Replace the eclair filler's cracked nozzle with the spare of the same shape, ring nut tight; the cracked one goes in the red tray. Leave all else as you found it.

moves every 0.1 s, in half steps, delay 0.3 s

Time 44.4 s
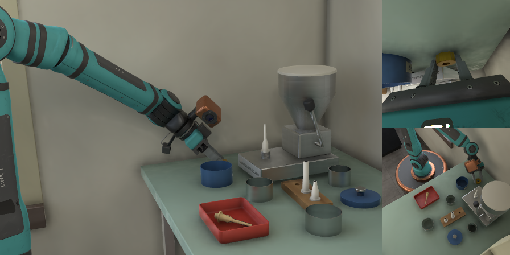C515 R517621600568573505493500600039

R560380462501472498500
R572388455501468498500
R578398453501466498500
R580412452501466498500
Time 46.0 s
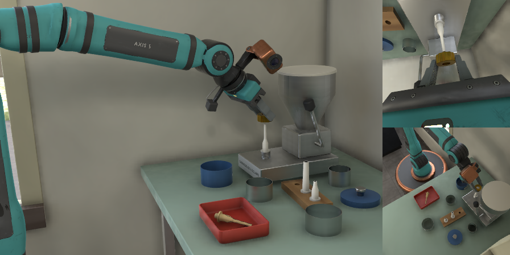C515 R546585583560573532453500588039

R497570500
R499584499
R499582499
R499574499
R497560500
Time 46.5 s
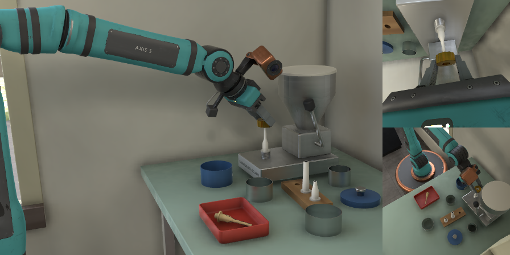C515 R546592583560573532453500588039

R497548500
R499530499500510500500
R500516497499522501500
R499504499499536501500
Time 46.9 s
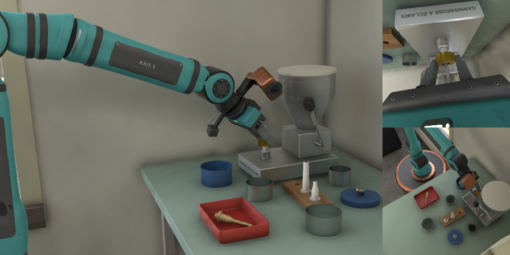C515 R546604583560573532453500588039

R497498497500544500500
R497498498500548500500
R496498495500550500500
R497498493500552500500
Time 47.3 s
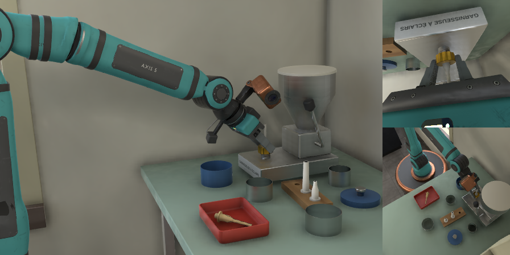C515 R546607583563573524464500593039

R498498495500552500500
R498500495500552500500
R499500496500550500500
R497500495500548500500
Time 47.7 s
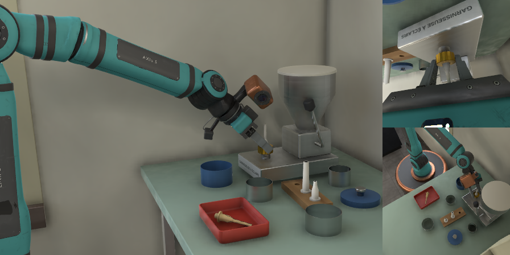C515 R547607583568573504494500600039

R497502495500542500500
R496502498500530500500
hold
R498502498
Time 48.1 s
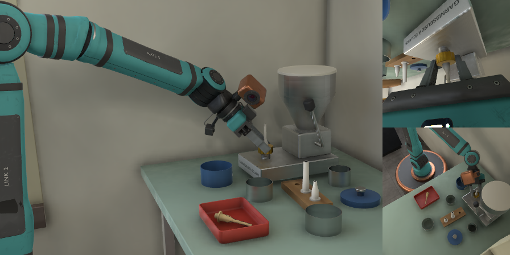C515 R547607582567573488517500598039

hold
hold
R498502498502500500510
R498502498502500500504
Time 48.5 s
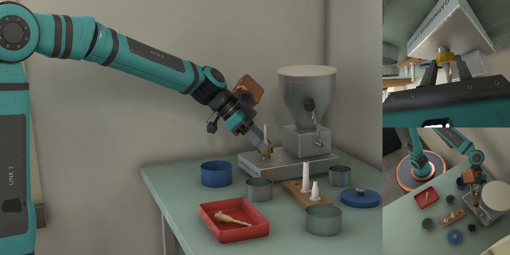C515 R546607582566573481527500596039

hold
R496500498498500496500
R494502500496498490500
R490506500494494482500
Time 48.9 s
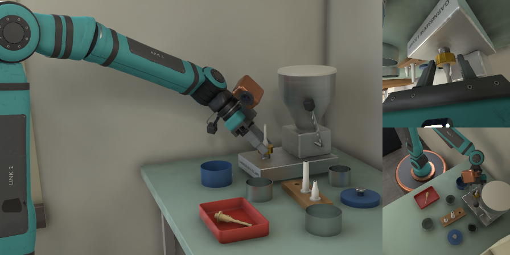C515 R546608582566573482527500596043

R486506500494490474500
R484508496494490472500
R486508492494490474500
R508504486496494482500
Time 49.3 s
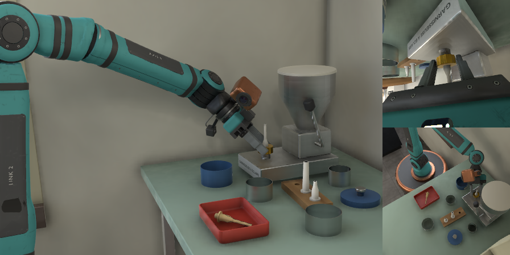C515 R546609582570568481526500597043

R532502482498496490500
R555500479
R565500480
R552498494
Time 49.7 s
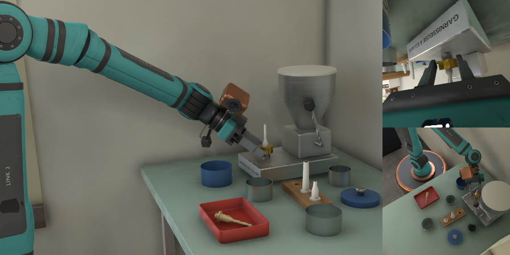C515 R545610582580558483520500598044

R530498509
R495498518
R463496521
R442498516
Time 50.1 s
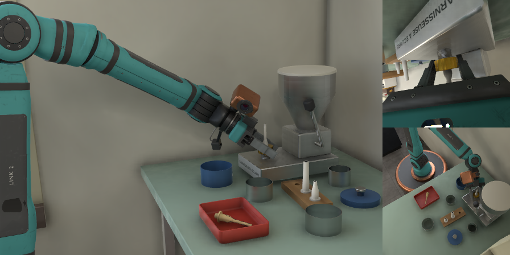C515 R553610580580557484520500598043

R434496516
R448496503
R468496487
R503496478
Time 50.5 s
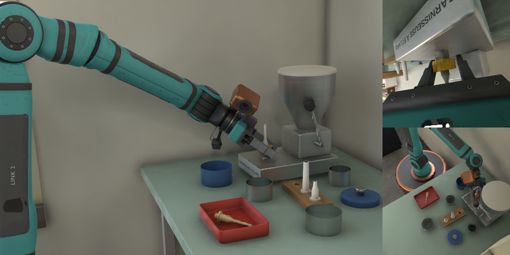C515 R548610583580557483521500598045

R533498477
R557498480
R565498480
R552498494
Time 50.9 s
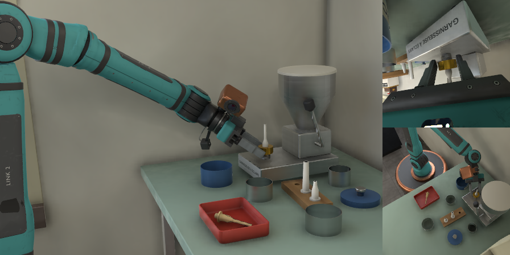C515 R545610582580557484520500598045

R528498509
R493496518
R463496521
R444498519
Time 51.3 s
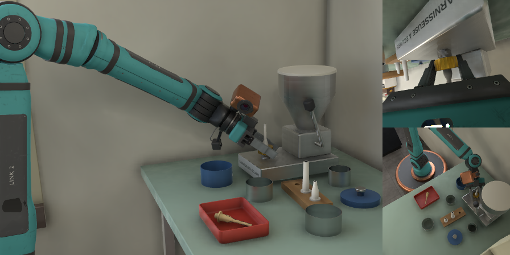C515 R553610580580558484520500598043

R436496516
R448496503
R468496487
R502498480
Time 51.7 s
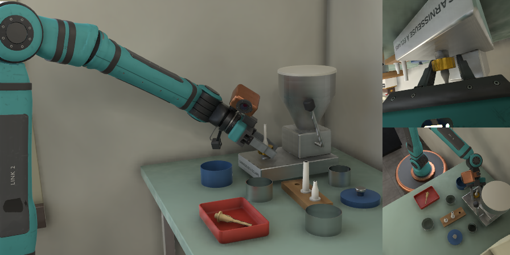C515 R549610582580557483521500598045

R533498477
R555498479
R563498482
R550498496
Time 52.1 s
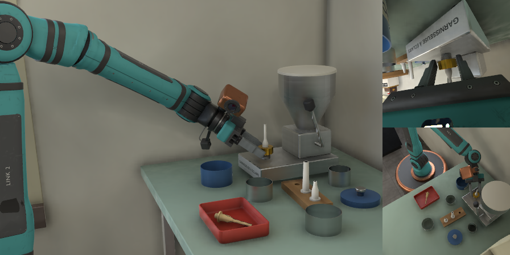C515 R545610582580557484520500598044

R530498509
R495496518
R463496519
R442498519
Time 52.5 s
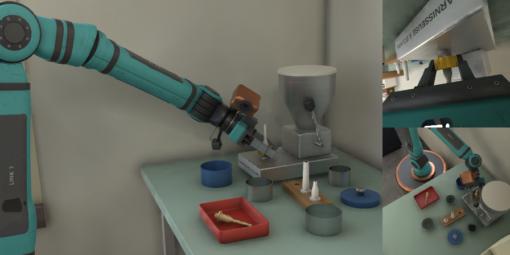C515 R553610580580558483520500598043

R436498516
R448498503
R468498487
R502496480
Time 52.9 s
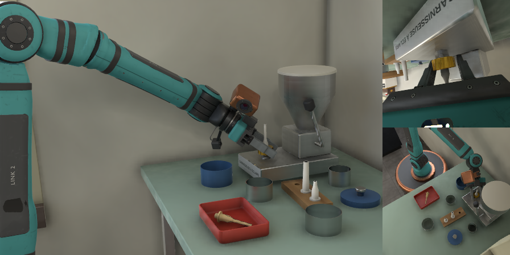C515 R549610582580557483521500598045

R533496477
R555498479
R563498478
R549498482
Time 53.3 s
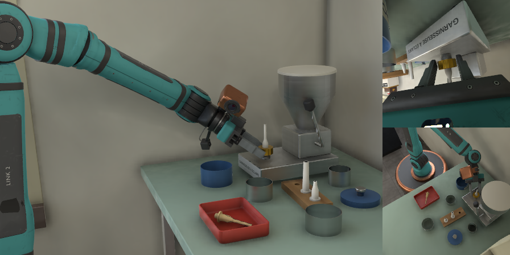C515 R545610582580557484520500598044

hold
hold
hold
hold
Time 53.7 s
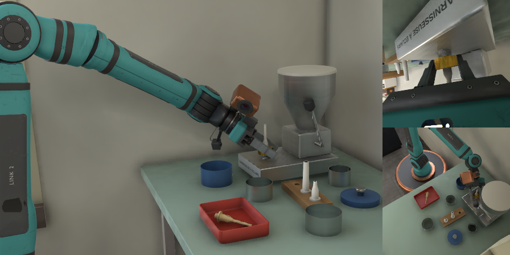C515 R553610580580558484520500598045

hold
R502496504
R500496516
R482496522
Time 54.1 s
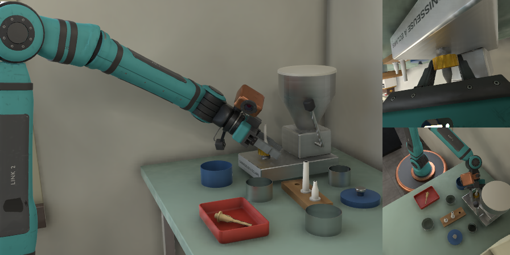C515 R554610580580557483521500598045

R460498521
R442498517
R436498515
R448498503
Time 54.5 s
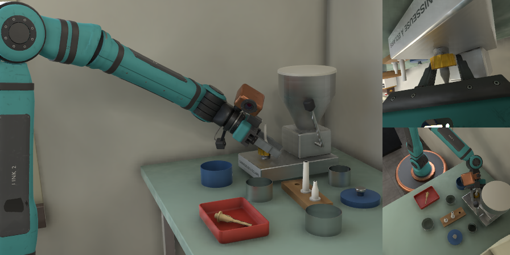C515 R553610581580557483521500598044

R468498487
R502498480
R533498477
R555498479
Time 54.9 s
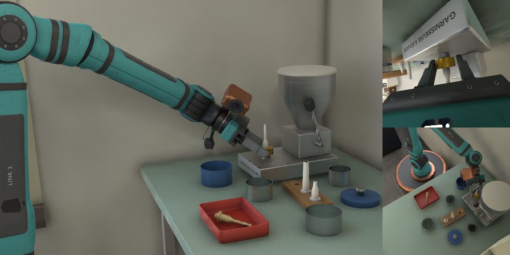C515 R545610583580557483521500598043

R563498480
R550498494
R530498509
R495496518
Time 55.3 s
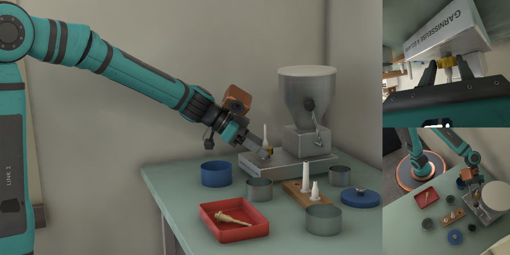C515 R549610581580557484520500598045

R465496521
R441496518
R434496516
R446496503
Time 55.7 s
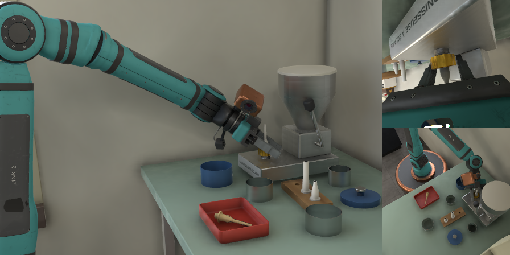C515 R554610581580557483521500598045

R468498487
R503498478
R535498477
R555498479
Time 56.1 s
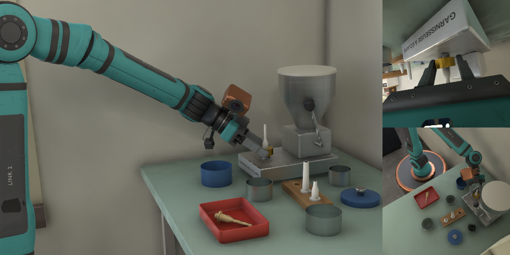C515 R545610583580557483521500598043

R563498480
R550498494
R530498509
R497498518
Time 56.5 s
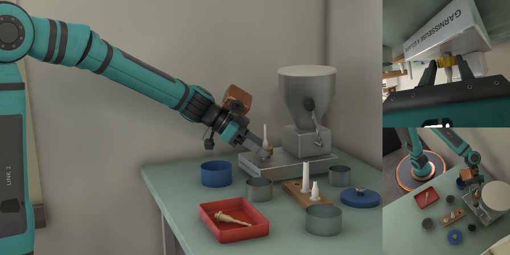C515 R549610581580557484520500598044

R465496521
R442496518
R432498518
R448498515
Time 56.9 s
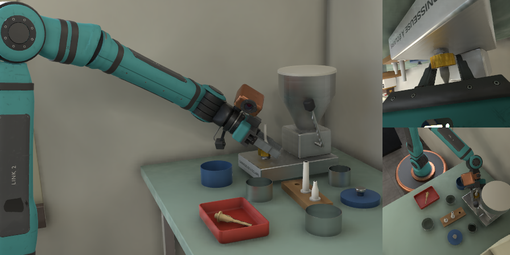C515 R554610581580557483520500598045

R466498511
hold
hold
hold
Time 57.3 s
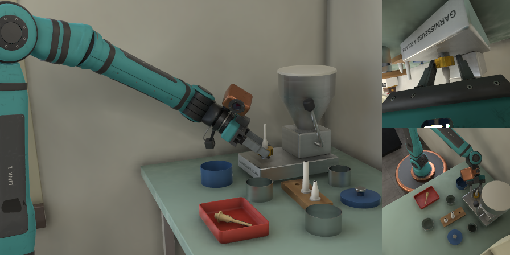C515 R545610583580557483520500598044

hold
R498496504500492502505
R498496504502484504500
R500496502502474506500
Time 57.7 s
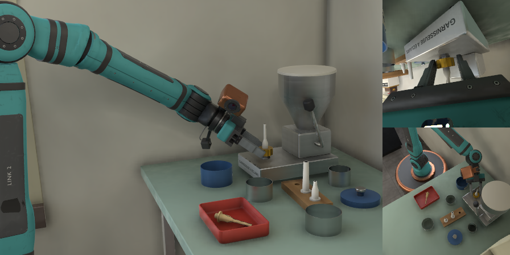C515 R544610584580557483521500598045

R502498498502466508500
R504498498501458510500
R504500497501454510500
R505498497500454510500
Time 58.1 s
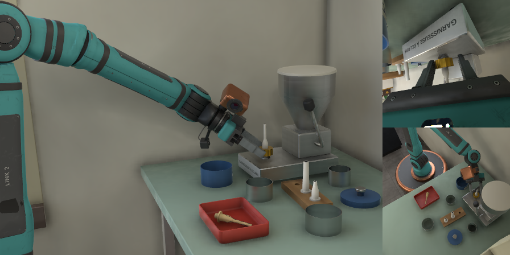C515 R544610584580560492510500599051

R505496497500456508500
R503496497499460508500
R503496499500464506500
R502496496499468506500
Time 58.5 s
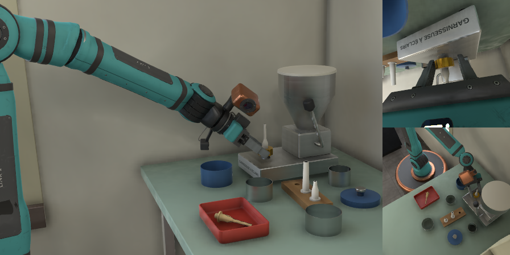C515 R545610584576564510486500599050

R502496496499472506500
R502496497497474505500
R501496498498476503500
R500496500498480503500
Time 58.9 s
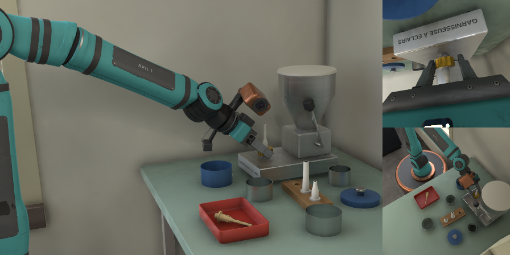C515 R546610584570567523468500595050

R500496500499486502500
hold
R500498500500496500500
hold
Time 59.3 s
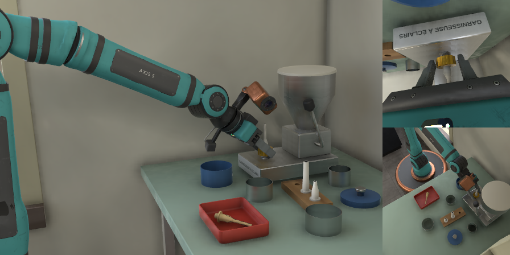C515 R546610583565569530458500591050

R497498500
hold
R498496499500500500460
R498498499500500500460
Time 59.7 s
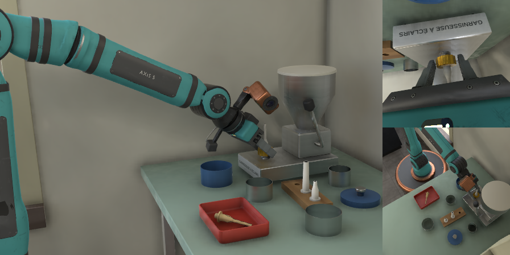C515 R546610583565569531456500590050

R498498499500500500460
R498498499500500500490
R498498499500500500490
R498498499500504500490
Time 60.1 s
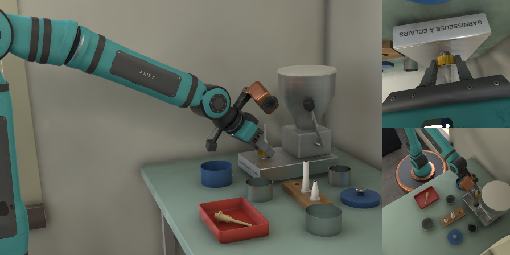C515 R546610583565569531456500590039

R498498499500508500500
R498498499500516500500
R498498499500522500500
R500498497502530501500
R498498496502534501500
R498498496500540500500
